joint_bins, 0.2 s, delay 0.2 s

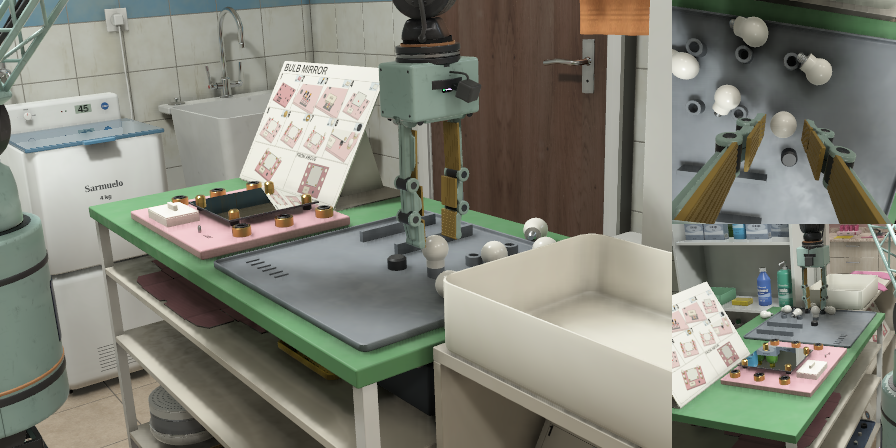R joints 49 40 93 0 47 -139, 567 -628 83, 0 0 -100, -100 0 0, 54. Torso joints 51. Base. Camera -170 -1557 430, 50 82 -27, 84 -54 -7

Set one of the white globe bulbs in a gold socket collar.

128 129 128 128 127 128 78 128 128 128 128
